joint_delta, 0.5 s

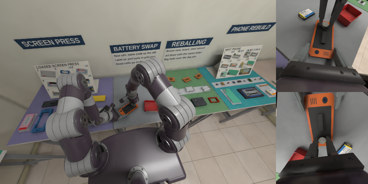R joints -23 20 34 101 0 24 79, 387 -52 46, 1 1 -100, 83 55 1, 28. L joints 1 37 34 128 -53 -60 160, 339 42 23, 35 -68 -64, -89 -45 0, 77. Torso joints 684. Base. Camera 13 -15 730, 57 -12 -81, -21 -98 0

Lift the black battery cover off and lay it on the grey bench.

R553499523473770558272501 L501501500499498499501490 B500500500
